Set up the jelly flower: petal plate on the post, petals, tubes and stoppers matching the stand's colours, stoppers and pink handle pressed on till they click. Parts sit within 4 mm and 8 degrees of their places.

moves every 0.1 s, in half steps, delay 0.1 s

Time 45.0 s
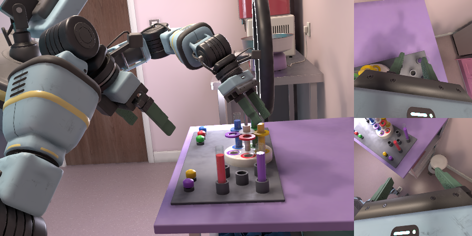C515 R482553436547579539564500423110e437562362 L546576496548581467443501418045e484525583

L490520444
L494520469500502500500
L498512487
L500504496
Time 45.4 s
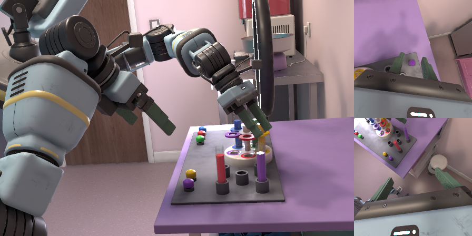C515 R482553436547579539564500423110e437562362 L544580488548581466442500418045e487527577

hold
hold
hold
L496516500500500500496
L491532500500500500490
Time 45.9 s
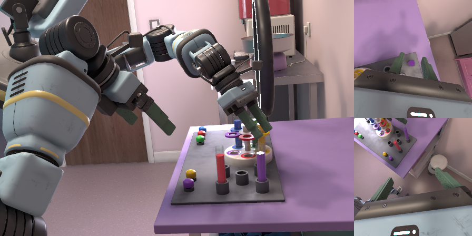C515 R482553436547579539564500423110e437562362 L544581487548581466442500418044e487527577

L491540500e502508501
L496536500e502508501
L496530500
L497522501
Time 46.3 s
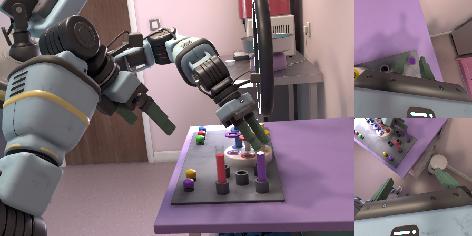C515 R482553436547579539564500423110e436562362 L542589487548581466442500418035e488530577

L500510500
L500502500500500500497
L500500500
L500500500500500500484
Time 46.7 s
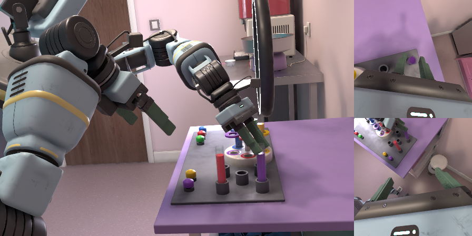C515 R482553436547579539564500423110e436562362 L542590487548581466442500418032e488530577

hold
hold
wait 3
L500478500
L501456503500498500500
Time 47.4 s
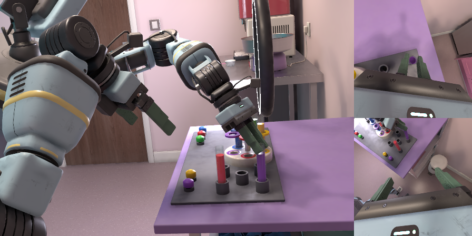C515 R482553436547579539564500423110e436562362 L542590488548581466442500418021e488530577

L496434519500494500500
L493428537500490500500
L488432562500490500500e470468550
L487446580500488500500e462474564
